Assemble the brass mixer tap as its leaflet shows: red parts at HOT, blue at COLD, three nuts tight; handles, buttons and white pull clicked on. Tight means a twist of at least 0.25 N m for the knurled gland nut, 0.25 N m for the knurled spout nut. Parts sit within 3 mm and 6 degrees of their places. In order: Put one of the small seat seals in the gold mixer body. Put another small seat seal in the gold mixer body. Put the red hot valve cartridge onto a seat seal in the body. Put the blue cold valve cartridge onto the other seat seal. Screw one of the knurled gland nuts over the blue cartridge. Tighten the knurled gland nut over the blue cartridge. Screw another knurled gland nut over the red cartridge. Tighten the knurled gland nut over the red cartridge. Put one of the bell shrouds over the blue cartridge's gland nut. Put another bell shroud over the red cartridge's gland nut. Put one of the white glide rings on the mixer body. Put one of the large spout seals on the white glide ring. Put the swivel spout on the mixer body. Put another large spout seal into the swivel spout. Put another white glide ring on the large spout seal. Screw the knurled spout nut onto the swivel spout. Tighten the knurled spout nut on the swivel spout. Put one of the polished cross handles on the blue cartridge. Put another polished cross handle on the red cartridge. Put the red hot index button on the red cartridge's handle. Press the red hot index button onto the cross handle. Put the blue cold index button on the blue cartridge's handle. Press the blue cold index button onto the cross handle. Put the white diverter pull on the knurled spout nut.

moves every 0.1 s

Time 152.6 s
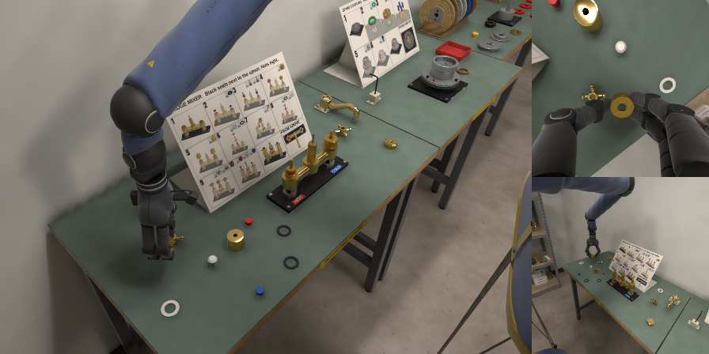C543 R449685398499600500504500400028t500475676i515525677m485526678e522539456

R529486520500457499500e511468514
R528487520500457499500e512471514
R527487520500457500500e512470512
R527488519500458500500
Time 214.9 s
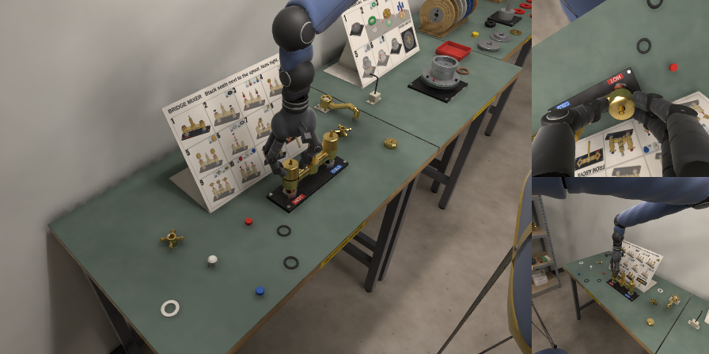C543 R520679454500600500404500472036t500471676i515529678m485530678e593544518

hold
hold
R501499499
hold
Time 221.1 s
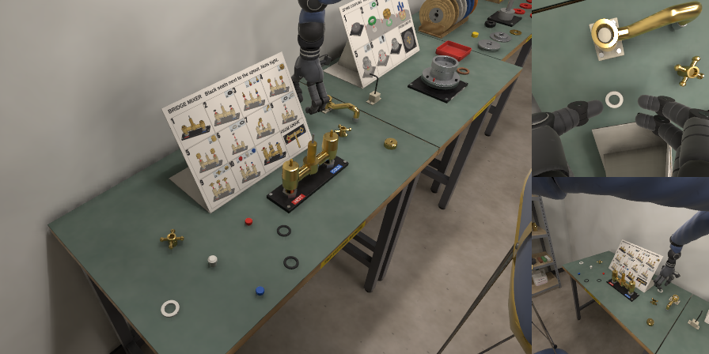C543 R535693544501600499552499414049t500462663i515535661m485534660e623546526

R492510501t500497504i500500499m500501500e493518498
Rt500499496e499510499
Rt500499493i500503501m500503501
Rt500501494
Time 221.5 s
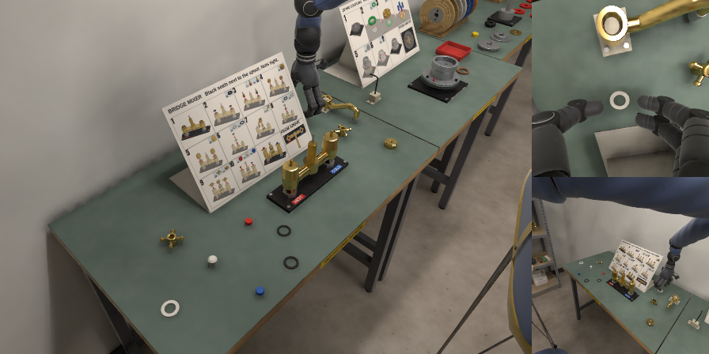C543 R532697545500600499552500415048t500464661i515534660m485534660e622550526

hold
hold
R499499499
R499498499
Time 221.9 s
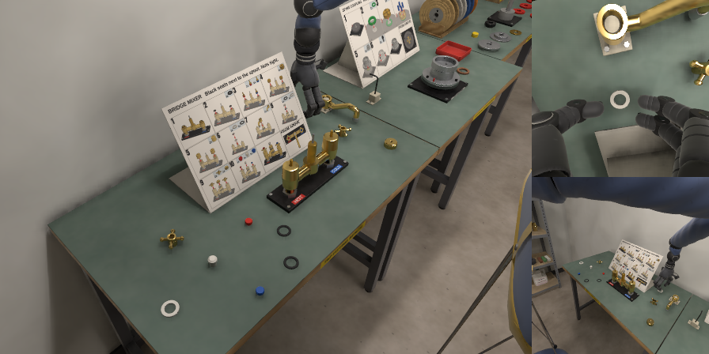C543 R531697545500600500552500415048t500464659i515535660m485535660e622550525

hold
hold
hold
R499509497
R498520496
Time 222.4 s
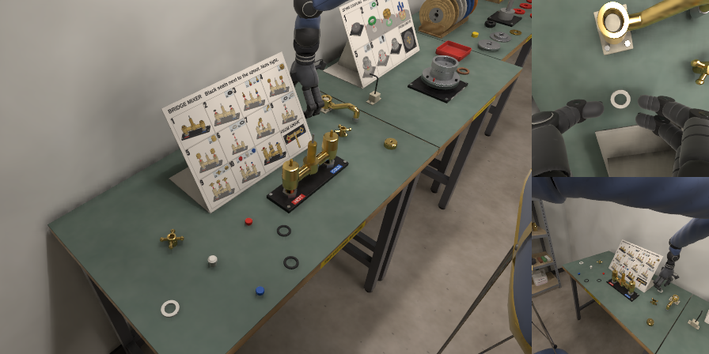C543 R531699545500600500552500415048t500464659i515535660m485535660e621551525

R499524497
R499519498
R501510499501500500500
hold
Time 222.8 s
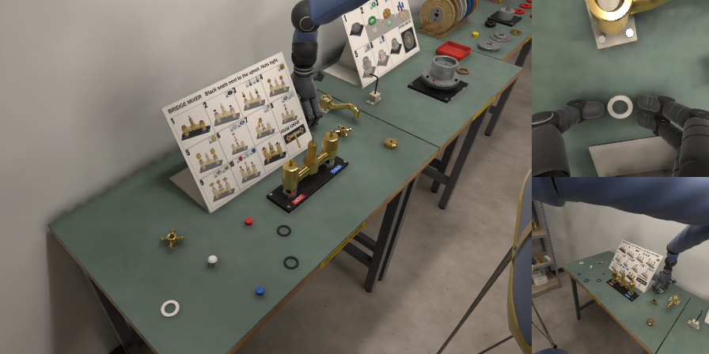C543 R531708544500600500552500415047t500464659i515534660m485534660e618556524

R501499498
hold
Rt500503500i500496500m500496500
Rt500504500i500495500m500495500
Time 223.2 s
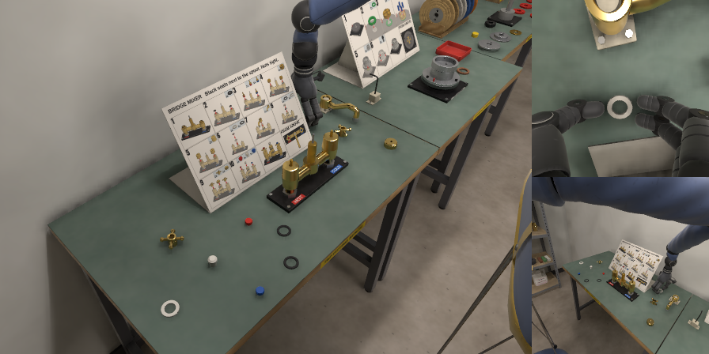C543 R531708544500600500552500415046t500465659i515534660m485534660e618556524

hold
Rt500506500i500495500m500495500
Rt500505500i500495500m500495500
Rm500495500
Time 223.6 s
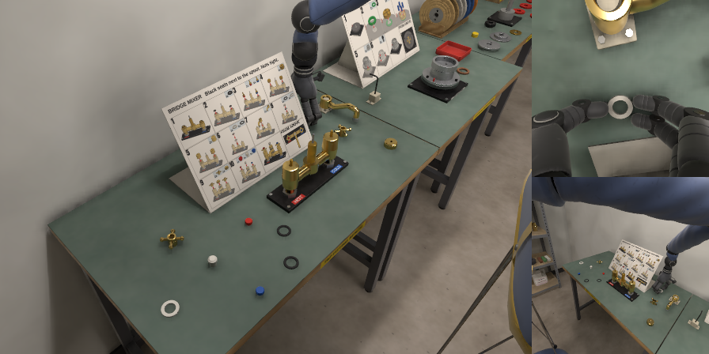C543 R531708544500600500552500415032t500472659i515526660m485527660e618556524

Rt500503500i500496500m500495500
Ri500496500m500495500
Rt500499500i500496500m500495500
Ri500499500m500499500
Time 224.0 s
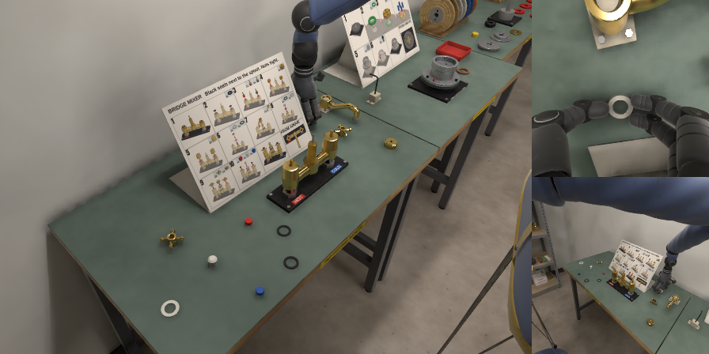C543 R531708544500600500552500415029t500472659i515524660m485524660e618556524

Rt500502498i500499499m500499499
hold
Rt500505499i500498499m500498499
hold
Rm500497499
Rt500503499i500497499
hold
R501498499
R501492499
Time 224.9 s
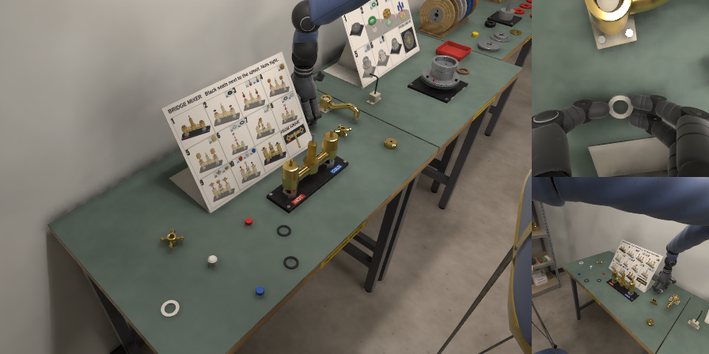C543 R531708544500600500552500415029t500473658i515524660m485524660e618556524

R503484498
R511474495
R520469492
R527466485e531484505
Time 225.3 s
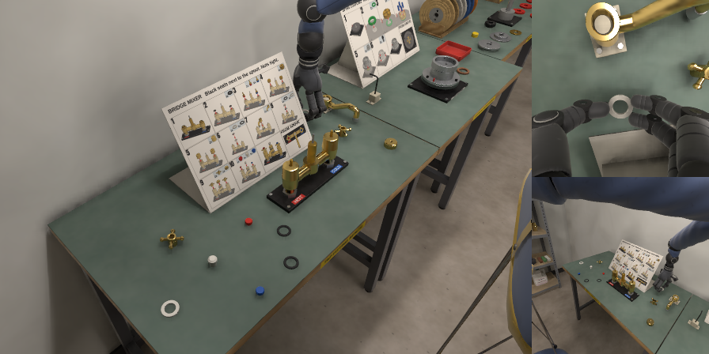C543 R535698543500600501552501415028t500473658i515524660m485524660e627551526

R530466478499501500500e535484504
R530467472499502500500e537487503
R528469467
R524471462499501499500
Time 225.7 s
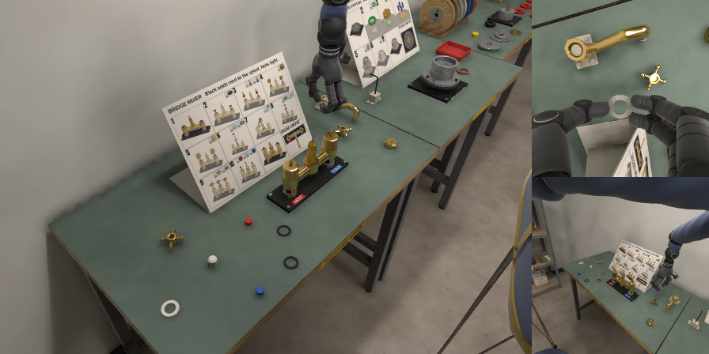C543 R548684532499600501551501414028t500473658i515524660m485524660e645544527

R520472459499502499500
R514475456
R509476453499501499500e507493499
R502477451499502499500e498493500
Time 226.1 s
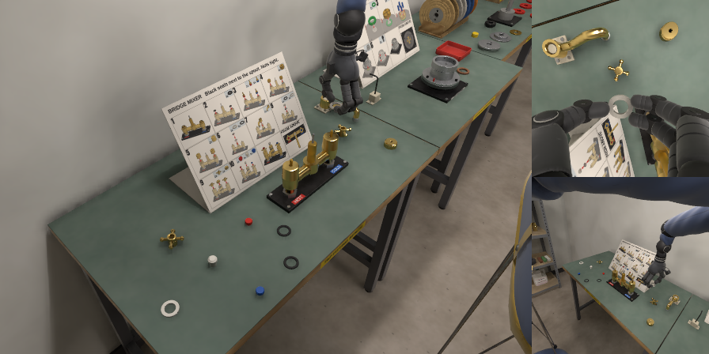C543 R555675516499600501549501413028t500473658i515524660m485524660e654541527

R497478450499502499500e489494500
R491481451e481493501
R484482452499501499500
R479484453499502499500
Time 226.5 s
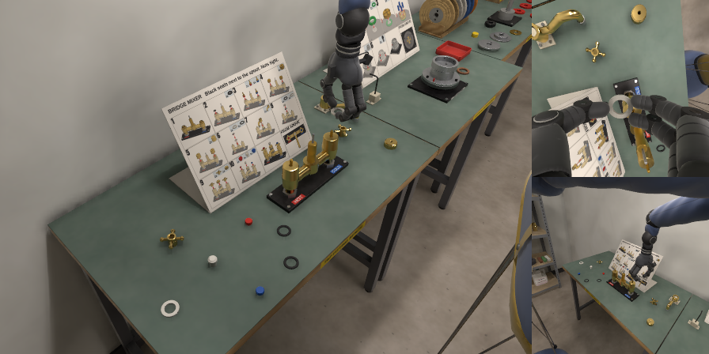C543 R552665493499600501547501412028t500473658i515524660m485524660e646538527

R475487455
R471489457e454492497
R470492461
R473497470499501500500
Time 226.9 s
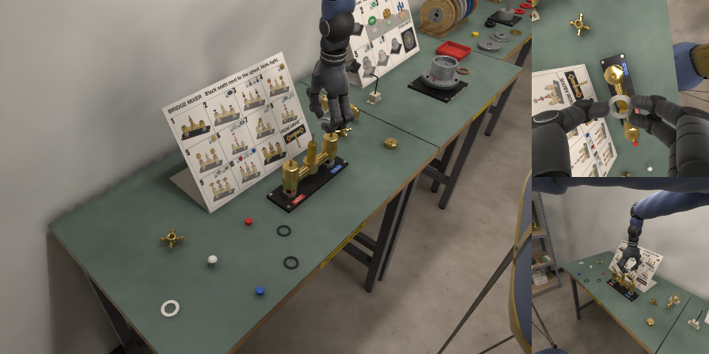C543 R540661475500600501545501411028t500473658i515524660m485524660e626535526

R480503479
R490511489500500500500
R497516495
R500518498
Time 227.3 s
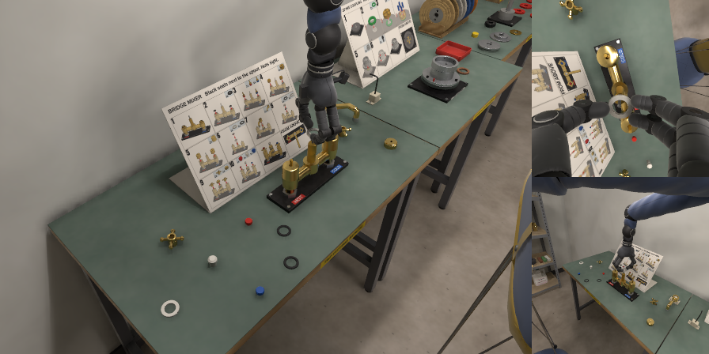C543 R534665469501600500545500411028t500473658i515524660m485524660e617538524

R500516499
R500509499
hold
hold
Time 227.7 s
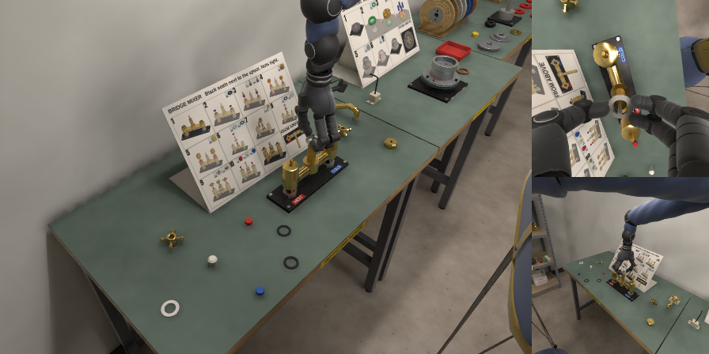C543 R534670469500600500545500411028t500473658i515524660m485524660e616541524

hold
hold
hold
R501498498
hold
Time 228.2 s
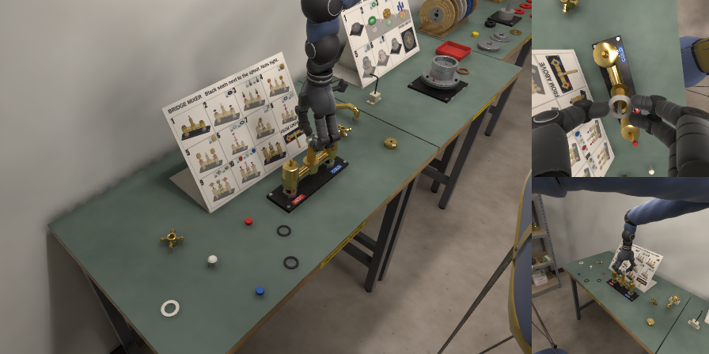C543 R534670469500600500545500411028t500473658i515524660m485524660e616541524

hold
R501499499
hold
hold
R499500499
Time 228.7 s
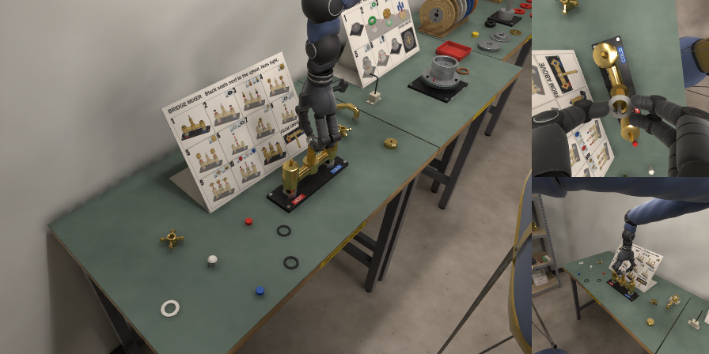C543 R534670469500600500545500411028t500473658i515524660m485524660e616541525

R499501499
R500502499e500499500
R500504499
R500505499
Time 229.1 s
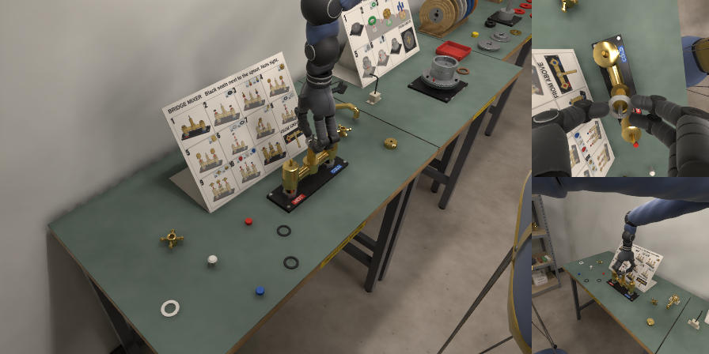C543 R534672470500600500545500411028t500473658i515524660m485524660e615540524

R501505499
R501508499
R501512498
R501515499
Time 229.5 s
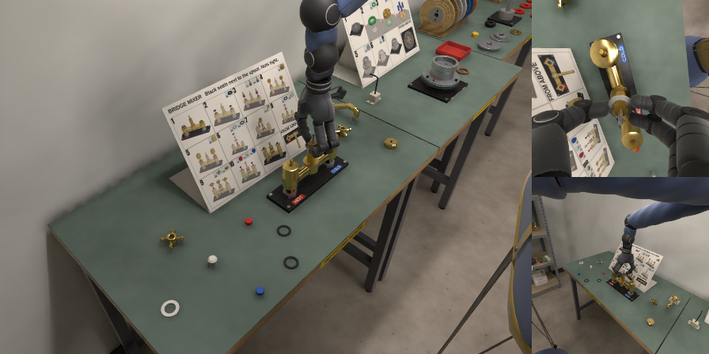C543 R534676470500600500545500411028t500473658i515524660m485524660e614543524

R500516499
R501516499
R501515499
R501512499
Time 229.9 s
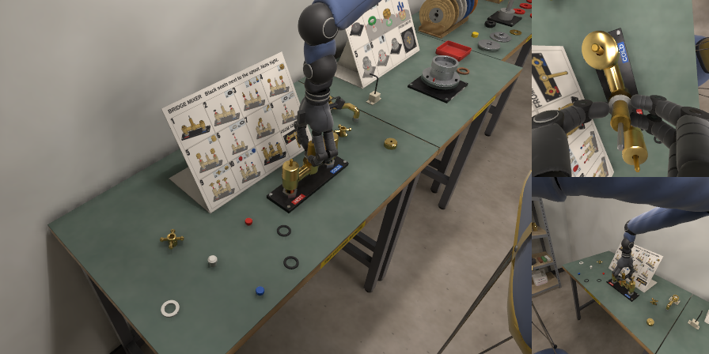C543 R534684470500600500545500411028t500473658i515524660m485524660e613547524

R501508499
R501506498
R501505499
hold
